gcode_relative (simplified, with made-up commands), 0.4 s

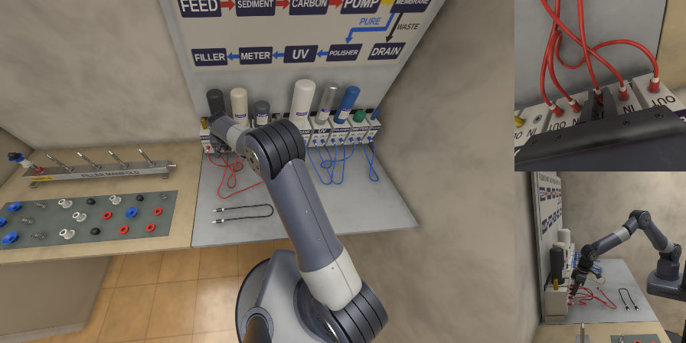R 467 531 82, 31 17 -94, -47 88 0, 13. Base. Head 23 54. Camera 7 184 678, 54 23 -81, 39 -92 0

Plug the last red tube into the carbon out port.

G91 G1 X13.7 Y7.8 Z0.3 A0.1 B-0.7 C0.0 S0.4
M100 (base) -0.3 -0.2 0.0
